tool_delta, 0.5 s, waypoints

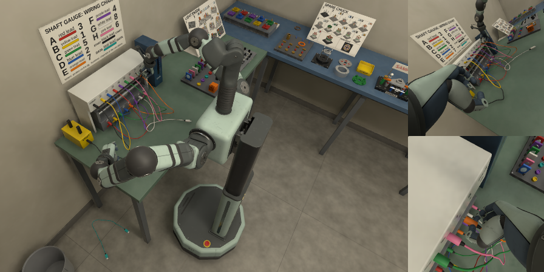R -281 1027 1211, -68 68 -27, 42 67 61, 3, tips 15 27 90, 16 48 92, 5 38 53, -8 36 47. L -294 1004 664, 15 91 39, 28 34 -90, 14, tips 14 -21 90, 14 -58 91, 6 -37 62, -8 -34 55. Base. Camera 2106, 7 79 62, 100 -8 0

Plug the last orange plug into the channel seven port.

R505499502500500500497t501515493i502486491m500500500r500499501 L501500500500500500499t500500500i500500500m500501500r500500500 B500500500
